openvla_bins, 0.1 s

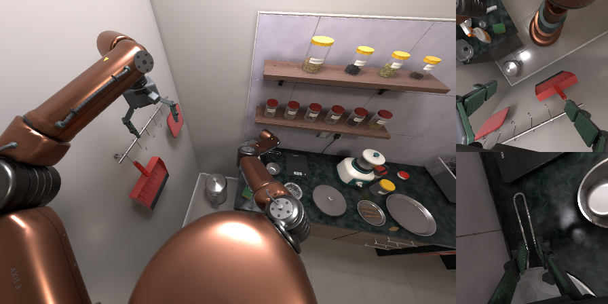R 332 -9 1285, 26 38 89, -19 92 -34, 24. L -273 -93 595, 0 61 79, -82 46 -35, 138. Camera 1076, 0 -61 -79

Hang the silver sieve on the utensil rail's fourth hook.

128 126 125 128 128 128 0 128 128 128 128 128 128 255
